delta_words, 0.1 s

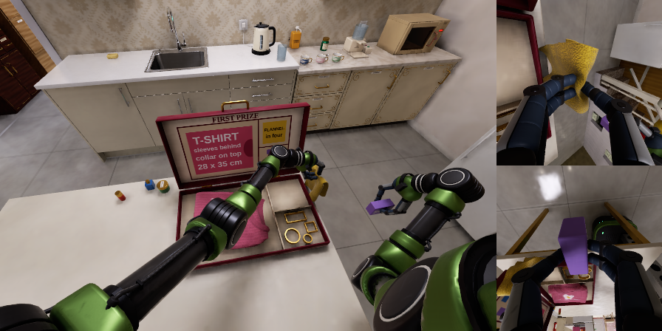R 505 652 367, -25 97 -5, 17 0 -99, 28, tips 0 -27 146, 12 18 146, -12 18 146. L 299 670 535, 60 79 9, 78 -61 11, 5, tips 0 10 146, 12 -12 147, -12 -11 146. Base. Head -6 49. Camera 819, 0 75 66, 100 0 0

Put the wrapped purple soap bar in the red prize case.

R up 1 tipaway 0 close 15t500508498i500493498m500495499 L left 16 down 9 near 2 tipnear 1 tipleft 1 close 5t500489495i500509497m500506498
